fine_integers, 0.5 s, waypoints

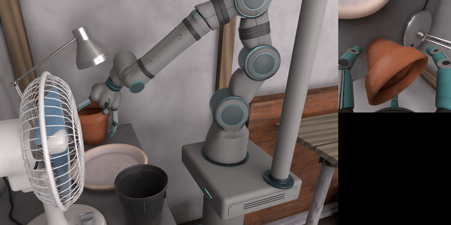R 470 -275 101, 50 -38 -78, 63 -46 63, 184, tips 0 -103 179, 89 51 179, -88 51 179. Camera 457 674 506, -29 -87 -40, -95 32 -1
46994,-27484,10086,22392,11271,3902,18450,0,-10267,17876,8914,5100,17870,-8818,5098,17870

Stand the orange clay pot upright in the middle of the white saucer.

47690,-27989,9229,22321,11250,3992,18242,0,-9925,17869,8642,4957,17853,-8547,4955,17852
